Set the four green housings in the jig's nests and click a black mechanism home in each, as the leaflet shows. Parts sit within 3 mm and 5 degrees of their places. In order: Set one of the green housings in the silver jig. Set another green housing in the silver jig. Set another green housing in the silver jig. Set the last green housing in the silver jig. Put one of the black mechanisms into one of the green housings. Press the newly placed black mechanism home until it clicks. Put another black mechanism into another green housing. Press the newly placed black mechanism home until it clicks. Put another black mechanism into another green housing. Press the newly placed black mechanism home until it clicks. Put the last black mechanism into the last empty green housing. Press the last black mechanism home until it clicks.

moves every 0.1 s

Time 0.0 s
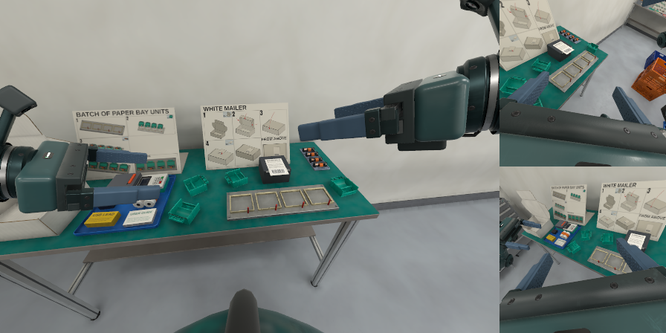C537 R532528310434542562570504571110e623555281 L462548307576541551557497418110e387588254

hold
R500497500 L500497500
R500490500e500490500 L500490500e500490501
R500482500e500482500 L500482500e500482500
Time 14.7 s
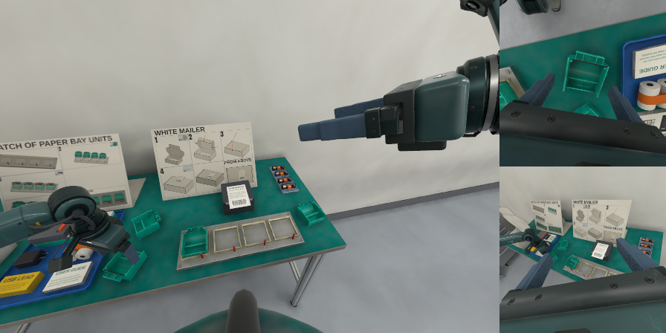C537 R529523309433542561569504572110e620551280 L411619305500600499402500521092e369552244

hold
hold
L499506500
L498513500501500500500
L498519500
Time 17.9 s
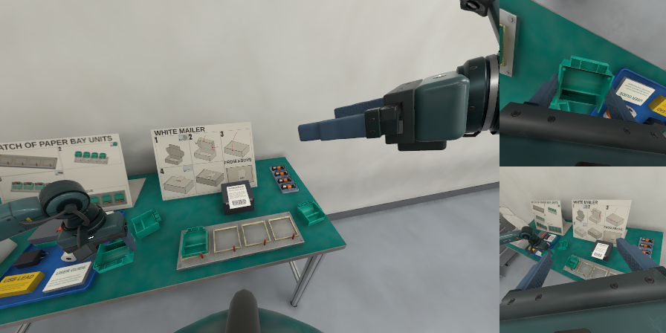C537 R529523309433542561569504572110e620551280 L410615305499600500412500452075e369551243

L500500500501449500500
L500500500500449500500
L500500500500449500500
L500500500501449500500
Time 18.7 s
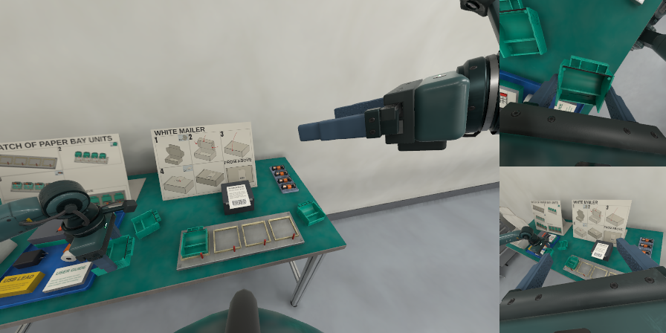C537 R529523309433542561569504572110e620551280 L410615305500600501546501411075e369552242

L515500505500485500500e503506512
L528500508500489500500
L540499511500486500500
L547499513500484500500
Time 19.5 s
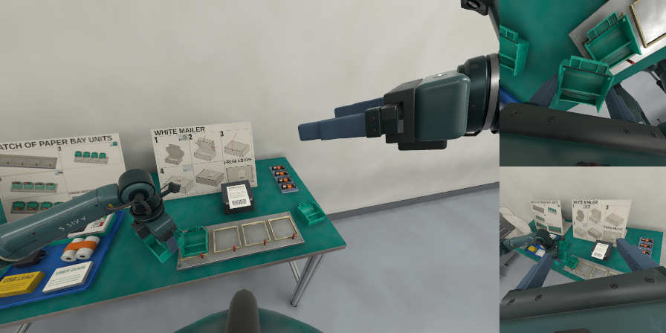C537 R529523309433542562569504572110e620551280 L444614314499600500583501444075e385569269

L551500514501483500500
L551499514501483499500e537506535
L550499513500482499500e537499533
L550499513500482499500e539496531
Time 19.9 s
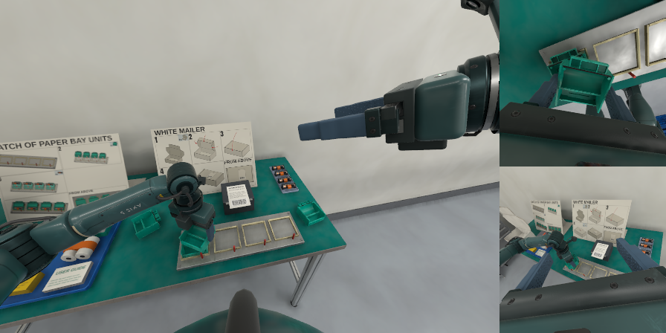C537 R529523309433542561569504572110e620551280 L467614320500600500595500469075e402572285

L550500513501483500500e541494529
L550500513501483500500e544497525
L550499514501483499500
L550500513501483499500
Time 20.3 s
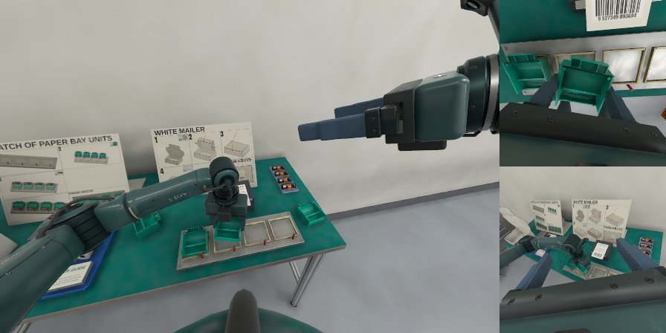C537 R529523309433542562569504572110e620551280 L489614326500600500600500495075e421571296

L547501512501483500500
L538505510500485500500
L527509508500488499500
L515511505501492499500
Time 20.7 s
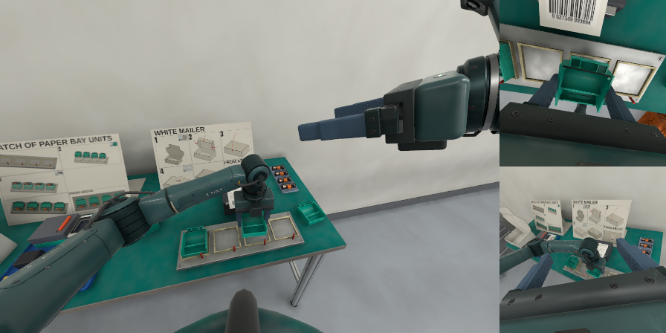C537 R529523309433542561569504572110e620551280 L506616331499600500598501517075e438572300

L506510501501496500500
hold
L500501500
hold
hold
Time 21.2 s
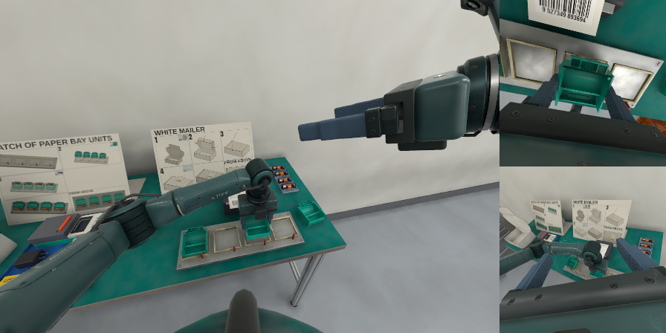C537 R529523309433542561569504572110e620551280 L508619331499600501598500521075e440573299

L500503500
L500507500
L500512500
L500515500
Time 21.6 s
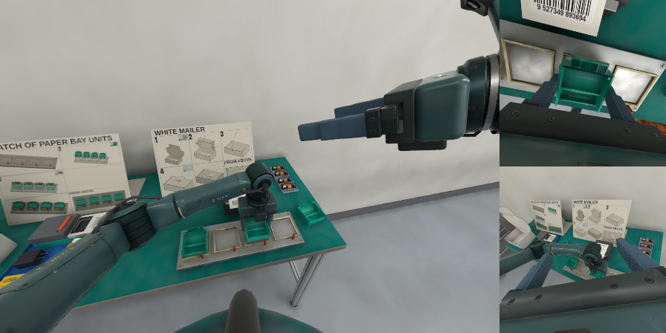C537 R529523309433542561569504572110e620551280 L508623331499600501598500521075e440574299

L499515500
L499512500
L500508500
L500506499500500500510
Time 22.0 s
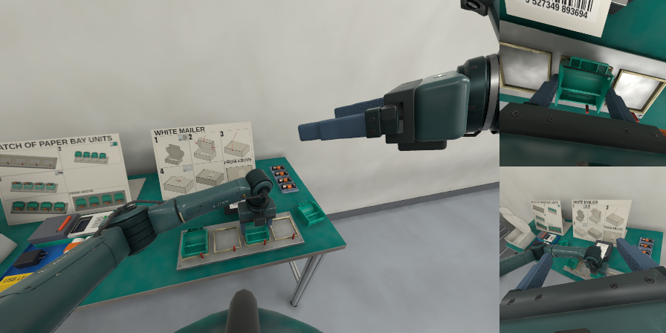C537 R529523309433542561569504572110e620551280 L507627331499600501598500521075e440576298

L500503499499500500508
hold
hold
hold
hold
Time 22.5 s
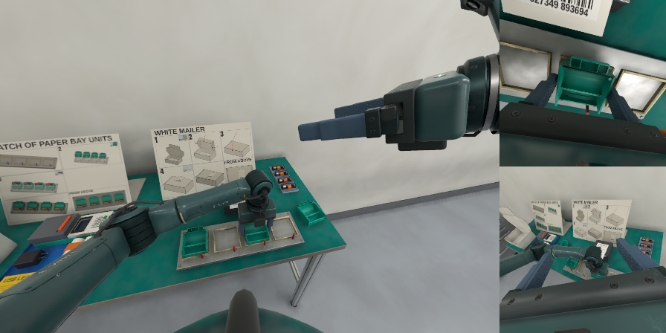C537 R529523309433542561569504572110e620551280 L507628331499600500598501521083e440576298

L500493501
L499484501501500500500
L495476501502501500500
L488473501502504500509
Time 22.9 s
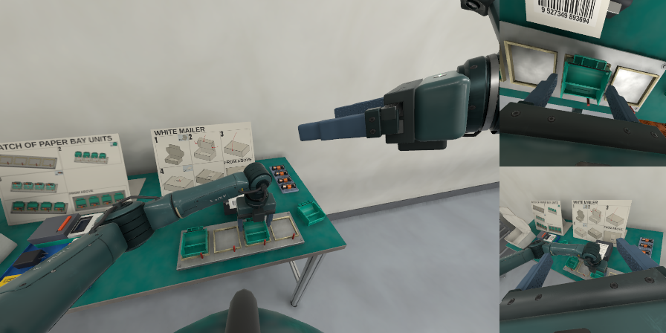C537 R529523309433542561569504572110e620551280 L506620331500600502598500519083e439574299

L475480503504508501500
L463489504506511501500
L455496504508513500500
L451500504509514500500
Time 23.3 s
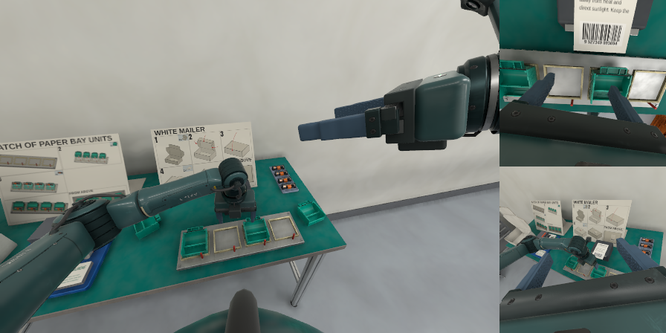C537 R529523309433542561569504572110e620551280 L492616333500599511600500505092e423571297

L450502504508515500500
L451502505508515500500
L451502505509515499500
L451502505509515498500
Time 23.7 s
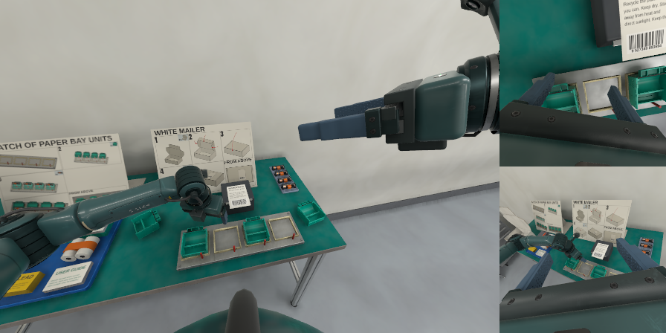C537 R529523309433542561569505572110e620551280 L470617335505597524598500482092e400568286

L452502504508515497500
L452502504508515497500
L452502504508515497500
L453501504508515496500
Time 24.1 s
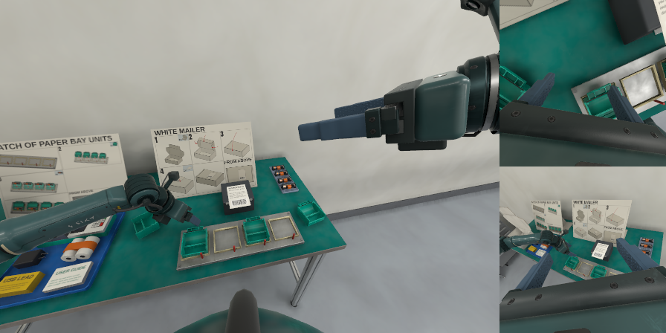C537 R529523309433542561569504572110e620551280 L446617337518592535590499457092e382564269

L453501503508515496500
L452502502508515495500
L453502502507516494500
L454501503507516494500
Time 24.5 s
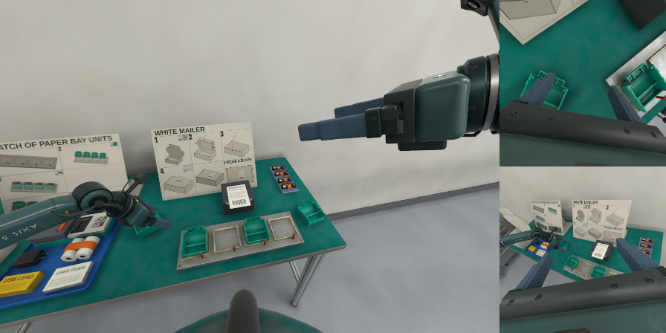C537 R529523309433542561569504572110e620551280 L424618338534585540578499437092e372557252

L456501503507514495500
L459500502506513495500
L471500501504510496500
L482500501503507497500
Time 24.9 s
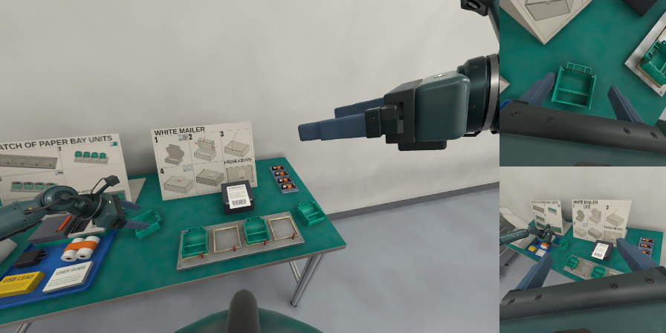C537 R529523309433542561569504572110e620551280 L409618339546579540566499425092e370554246

L492501500
hold
hold
L501506502
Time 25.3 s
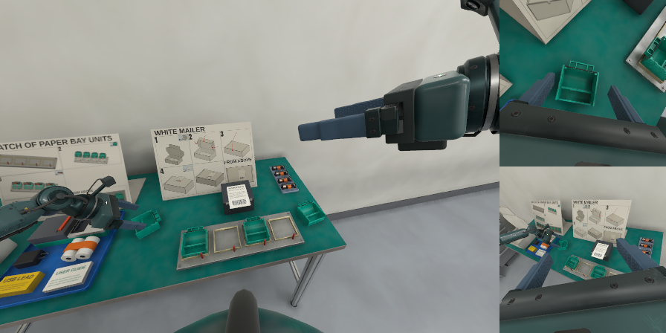C537 R529523309433542561569504572110e620551280 L408618339547579540565500424092e370554245

L502512504
L503519505
L503522505
L503520503
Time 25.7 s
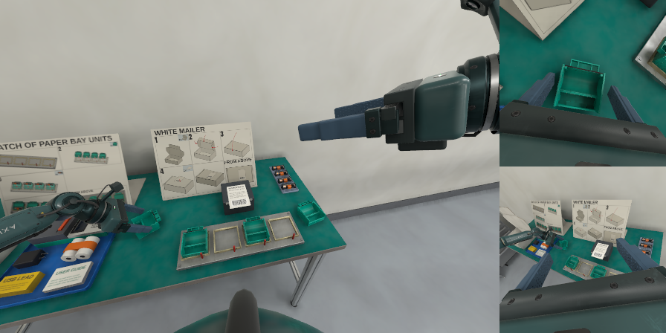C537 R529523309433542561569504572110e620551280 L409627341547579539565499424092e372558249

L502513502
L501506500
L500502500
hold
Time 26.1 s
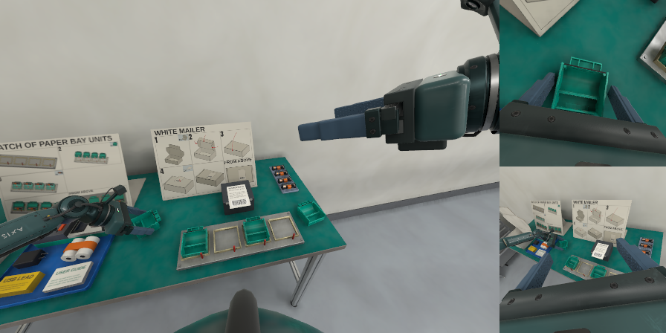C537 R529523309433542561569504572110e620551280 L409629341547579540565500424092e373560250

L500500500500500500468
hold
hold
hold
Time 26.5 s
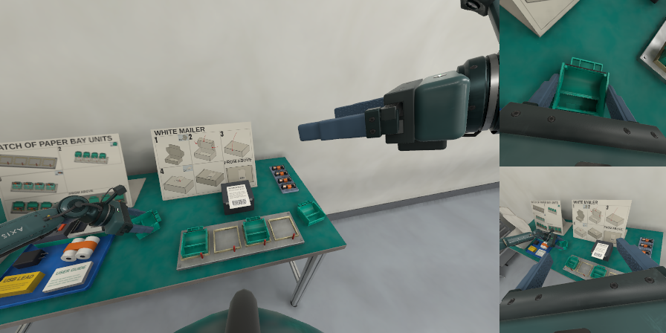C537 R529523309433542561569504572110e620551280 L409629341547579540565500424075e373560250

hold
hold
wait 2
L500494500
L500486501500499500500
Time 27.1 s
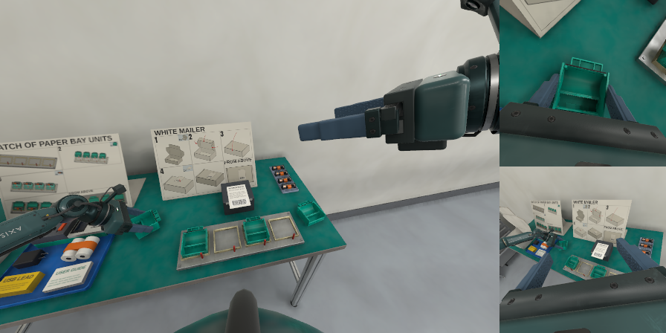C537 R529523309433542561569504572110e620551280 L409627341547579540565500424075e372560249

L500475501500497500500
L503468500500496500500
L513471498500493500500
L523479497500490500500
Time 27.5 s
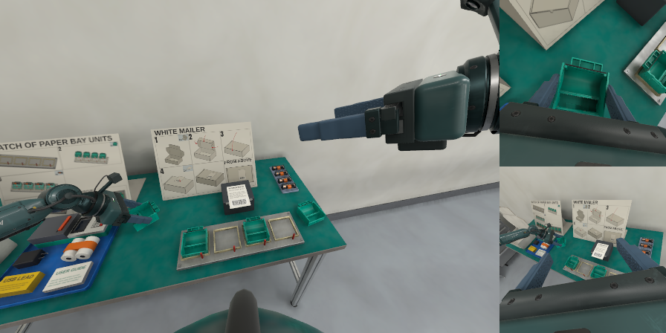C537 R529523309433542561569504572110e620551280 L413615341543579544572500430075e370555247

L534489495500486501500
L543495493500483500500
L547498492500482500500
L547498492500482500500
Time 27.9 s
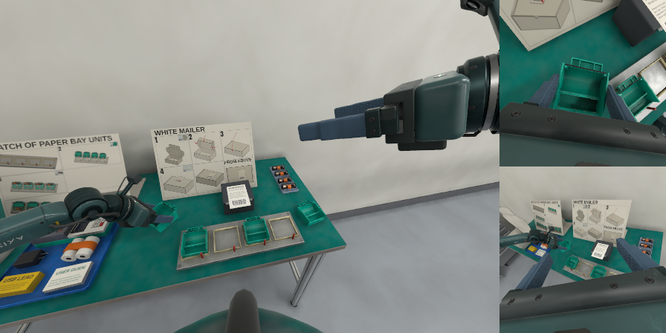C537 R529523309433542561569504572110e620551280 L432613337530580552586500449075e371555248

L546499492500481500500
L546499492501481499500e518524529
L546498493501481499500e523528533
L546498492501481500500e532532538
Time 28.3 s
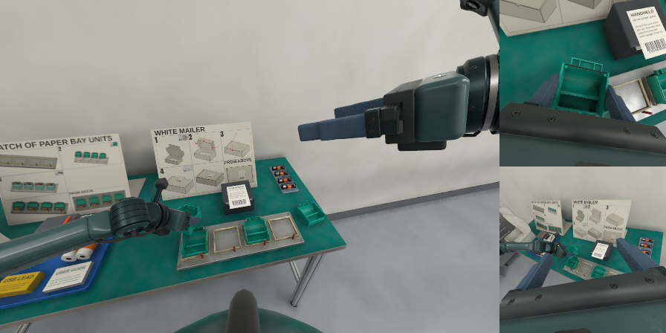C537 R529523309433542561569504572110e620551280 L450613334517579559596500472075e378566260

L546499491500481500500e540534540
L545499491500481500500e548533540
L545499491500481500500e554529539
L544500491500482500500e555515539
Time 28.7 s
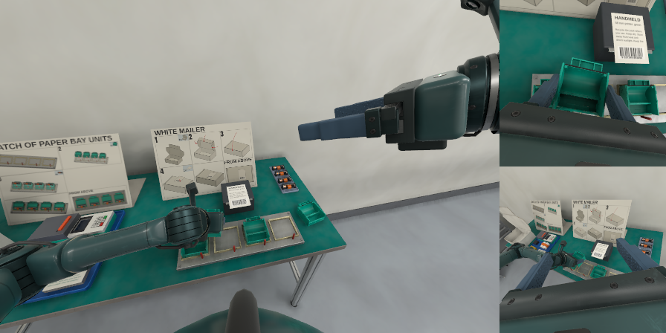C537 R529523309433542561569504572110e620551280 L473612330498579561600499504075e398580277

L536505491500485500500e546501534
L526509494500488500500e535496525
L514511497500492500500e521496515
L505510498500496500500e509497506
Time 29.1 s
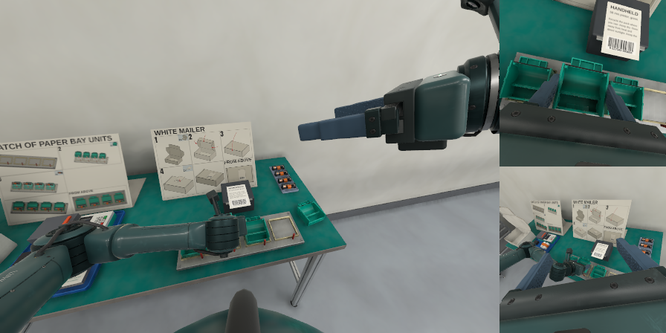C537 R529523309433542561569504572110e620551280 L482616327488579560598500520075e414579289

Le502498502
L500501500
hold
hold
L500504500
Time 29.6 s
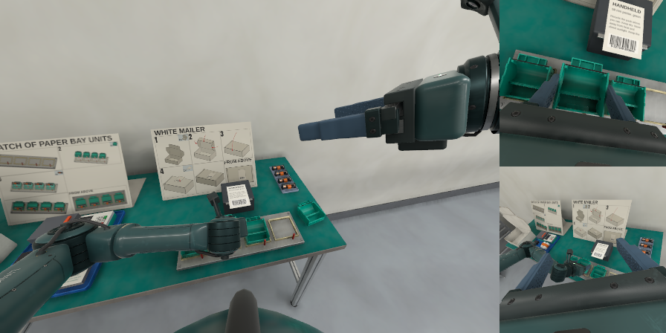C537 R529523309433542561569504572110e620551280 L483617327487579560598500520075e415579289

L500508500e499497501
L499513500e499492504
L499516501e500491505
L500515500e500495503
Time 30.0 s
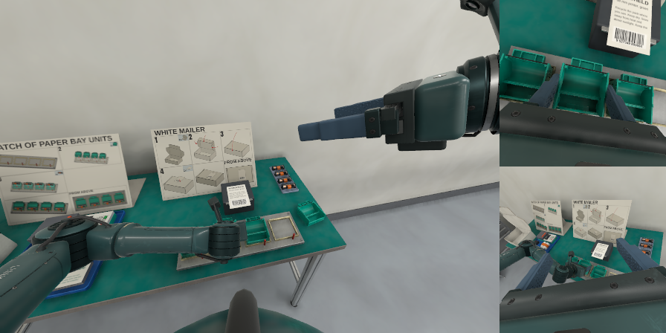C537 R529523309433542561569504572110e620551280 L482622328487579560598500521075e414577291

L500512500e501497502
L500509500e501496503
L500506500500500500510e501495503
L500503500500500500508
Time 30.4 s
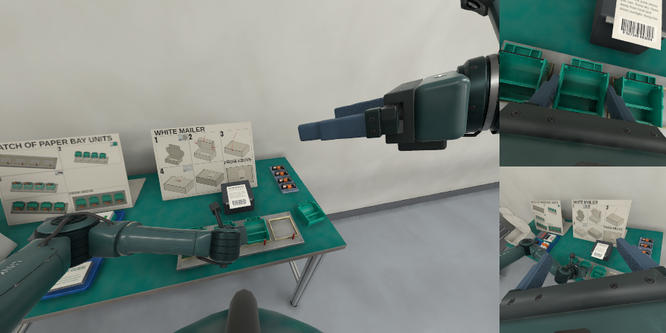C537 R529523309433542561569504572110e620551280 L482626328487579560598500521078e415575292

hold
hold
hold
hold
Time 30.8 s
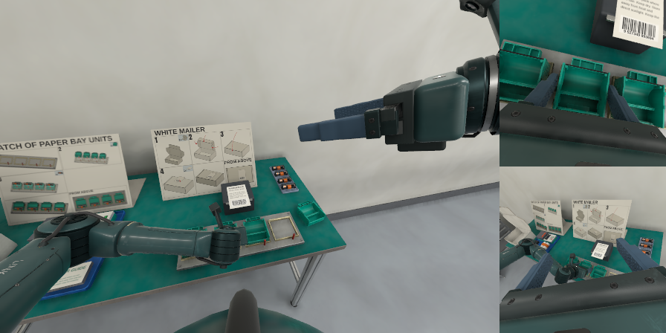C537 R529523309433542561569504572110e620551280 L482627328487579560598500521083e415575292

R502506503499501499500 L500493500e500491505
R505515507498502498500 L500484500e500480510
R509526512496503496500 L496474500e496469512
R512536517494504495500 L488467500501500500500e489469507
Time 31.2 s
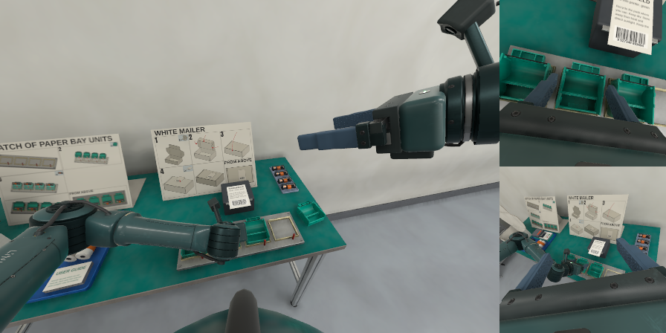C537 R531530312436546562571504570110e622554277 L482621327488579560598500520083e414567295

R514542520493505494500 L476469500503500501500e477474498
R515544521492506493500 L465474500504500501500
R515545521492506493500 L457478500505500501500
R515546521492505493500 L453481500506499502500
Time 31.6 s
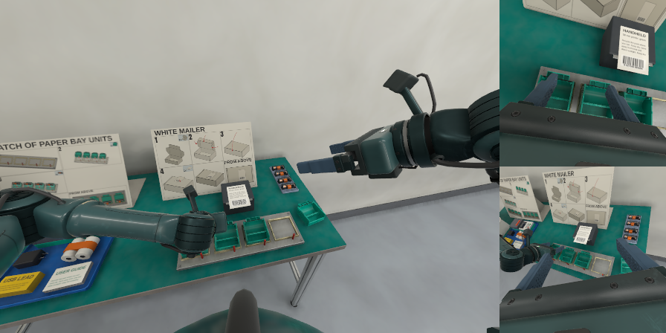C537 R538549321447559560577505564110e625560269 L467608327487575565598500520083e400557290

R515546520492505493500 L452482500506499502500
R516546520492506493500 L451482500506500501500
R516546520492506493500 L451481500506500501500e460482455
R515545520492505493500 L452482499506499502500
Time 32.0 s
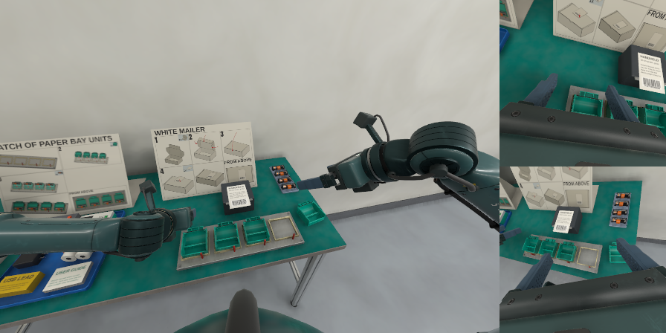C537 R544570329458571556582504557110e625564266 L446600327485568571598500521083e381550273

R515545521492505493500 L452482500506499502500
R515545520492506494500 L452482500506500502500
R515545519491506494500 L454482499506500501500
R515545519491505494500 L458484499505500501500
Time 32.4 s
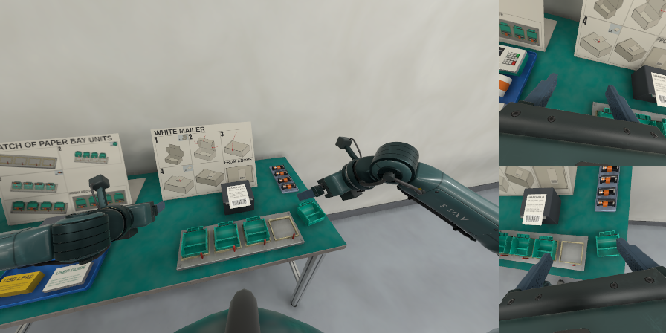C537 R551590338469582549587503550110e622569267 L425592327483561577598500521083e370544248

R515545520492505494500 L469488500504500501500
R515544520492505494500 L480493500
R514541518492505494500 L490497500501499501500
R513538516493504495500
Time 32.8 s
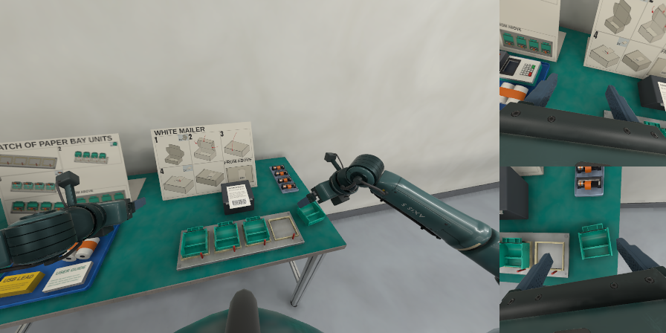C537 R558609347480590539590501543110e617575271 L415588327482558580598500521083e367542236

R510528512495503496500
R506517508497502498500
R503507504498501499500
hold
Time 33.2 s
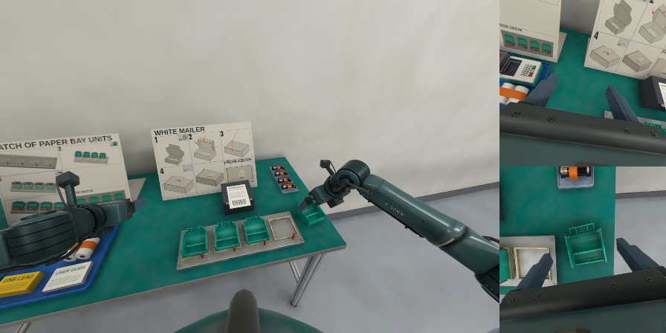C537 R561618350485593534592500540110e614577274 L415588327482558580598500522083e367542236

hold
hold
R500500500
R500502500500500500482
R500507501
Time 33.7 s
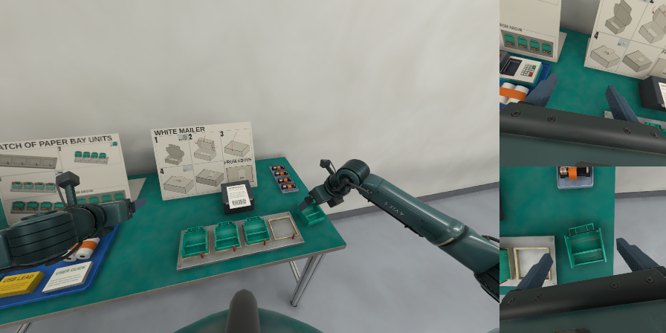C537 R561618350485593534592500540109e614577274 L415588327482558580598500522083e367542236

R500514502
R499522503501501500500
R499526503
R499523502
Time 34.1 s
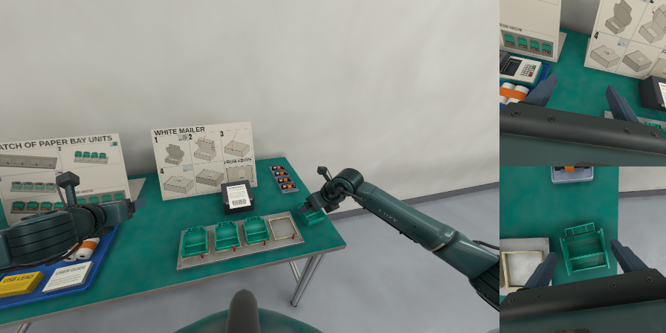C537 R561626351485593535592500539092e613580273 L415588327482558580598500522083e367542236

R500515502
R500508501
hold
hold
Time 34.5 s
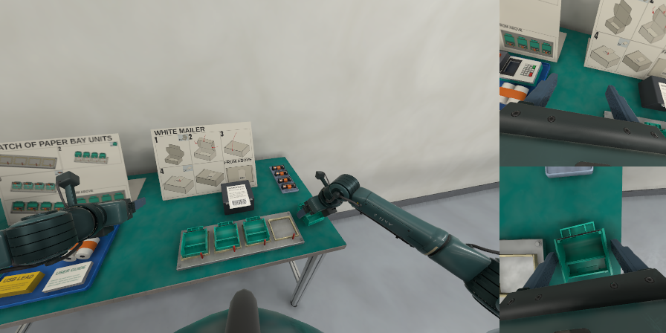C537 R561632352485593535592500539092e612582273 L415588327482558580598500522083e367543236

R500499499500500500468
hold
R500500500
hold
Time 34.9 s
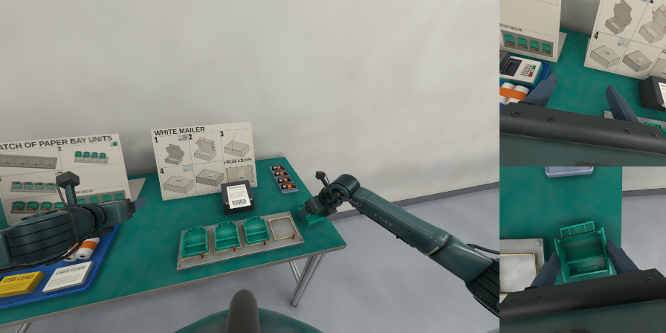C537 R561631352485593535592500539076e612581272 L415588327482558580598500522083e367543236

hold
hold
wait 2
R500495500
R500487500
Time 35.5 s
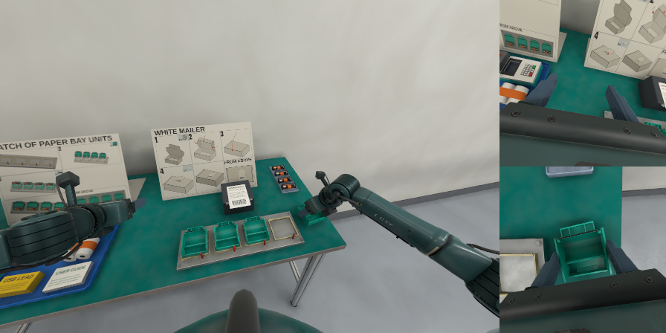C537 R561631352485593535592500539075e612581273 L415588327482558580598500522083e367543236

R499476500
R497470498500501500500
R490471495500502500500
R481477490499504500500
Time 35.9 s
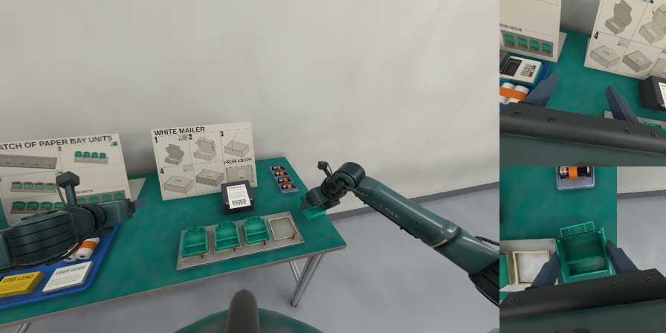C537 R558619351486592535593500538075e613578274 L415588327482558580598500522083e367543236

R470486484499506500500
R461494480500507500500
R458498478500507500500
R459500479500507500500
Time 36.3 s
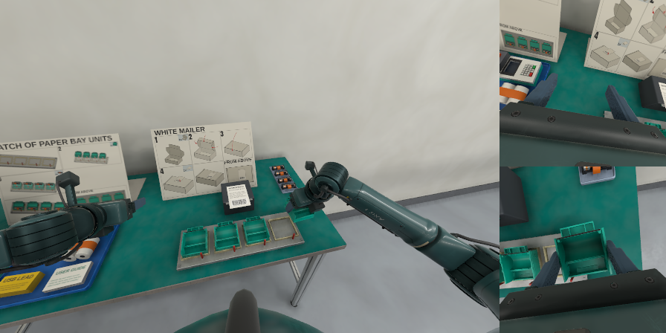C537 R543615342489593536596500528075e606582279 L415588327482558580598500522083e367542236

R467505483500506500500
R476509487500504500500
R487510493500502500500
R495509498500501500500
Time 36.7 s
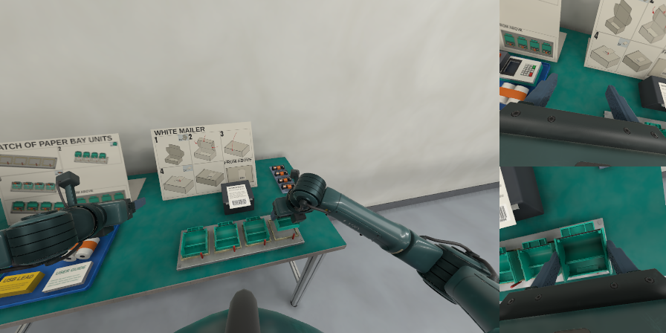C537 R532618337492592537598500522075e599586282 L415588327482558580598500522083e367542236

R499506499
hold
hold
hold
R500504500
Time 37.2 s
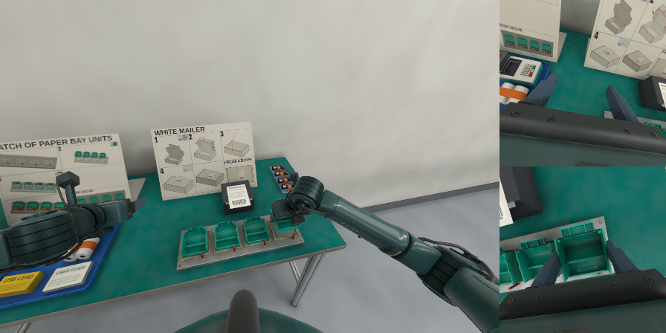C537 R532619336492593537598500521075e598587281 L415588327482558580598500522083e367543236

R500508500
R501512499
R501515499
R500516499
